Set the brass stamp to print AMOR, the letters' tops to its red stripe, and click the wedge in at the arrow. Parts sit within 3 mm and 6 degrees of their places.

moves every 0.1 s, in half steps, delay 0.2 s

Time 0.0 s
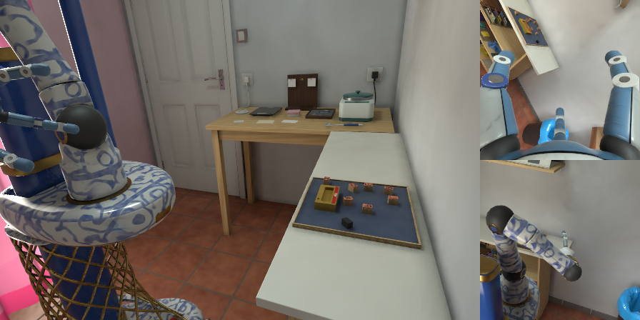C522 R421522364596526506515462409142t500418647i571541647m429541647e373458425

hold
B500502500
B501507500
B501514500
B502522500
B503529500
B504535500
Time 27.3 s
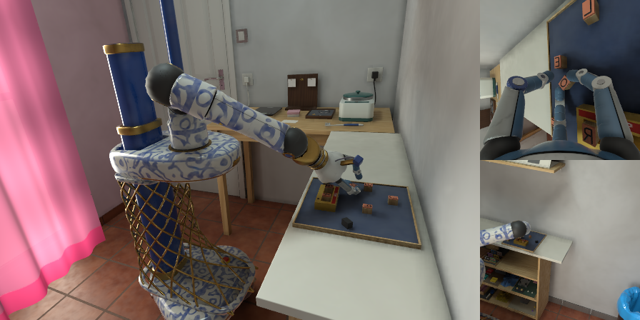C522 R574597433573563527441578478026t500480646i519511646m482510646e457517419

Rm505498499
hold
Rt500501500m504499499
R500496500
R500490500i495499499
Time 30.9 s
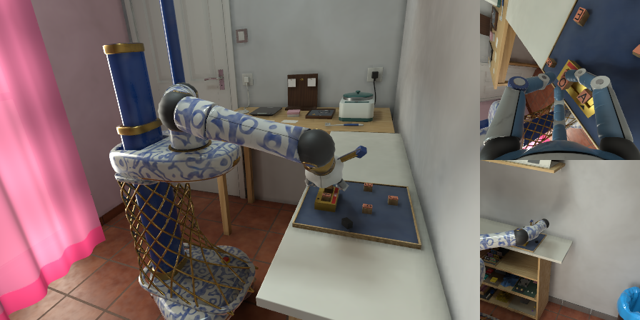C522 R553590424532563570474577442021t500483645i518508646m483508646e462532417

R502510502
R502508504
R502506504
R500504504
R500502502
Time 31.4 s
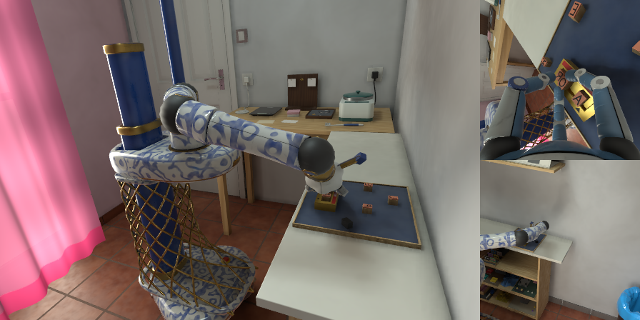C522 R553593425532563570474577442021t500483645i518508646m483508646e463534417

hold
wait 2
Rt500499500i496500499m503500499
Rt500496500i500502499m500502499
Rt500493501i503504500m496504500
Rt500493501i504504500m495504500
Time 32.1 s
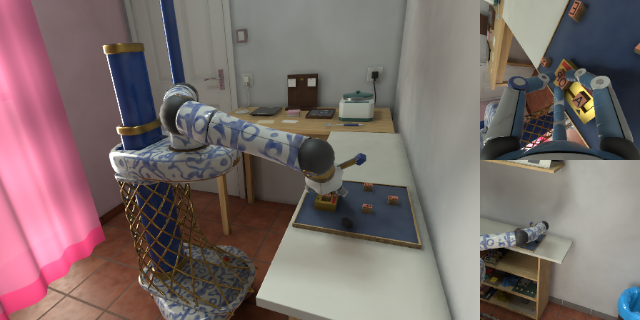C522 R553593425532563570474577442024t500481646i518509646m482509646e463534417

Rt500495501i504503501m495504501
Rm498502500
Rm498502500
Rm498502501
hold
Ri502502500
Rm498502501
R500496500i502502500
R500488500m498503501
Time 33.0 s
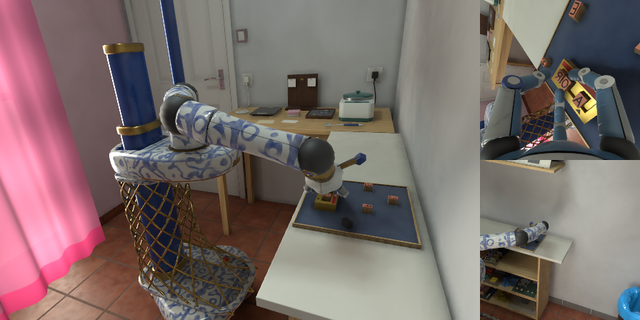C522 R553593425532563570474577442034t500475647i522512646m479512646e463534417

R500478502m499502501
R500472502i499499500m501500500
R500476502500504500500
R499486506500512500500m501499499
R499496514500526500500e444488495
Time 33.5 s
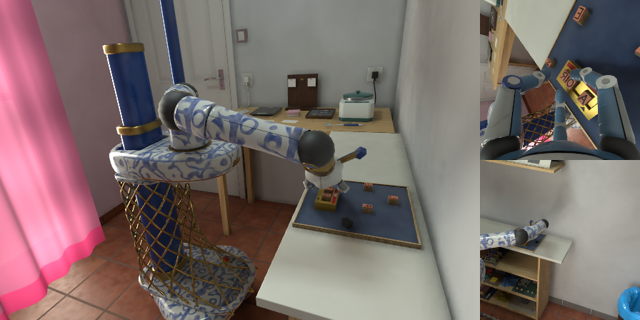C522 R553588425533564570473577442036t500475647i522513646m478514647e462530417

R498498522500542500500m500499500e420482495
R498498528502556500500e410466500
R497498532502562500500e413448509
R499500534500564500500
R499500536500564500500
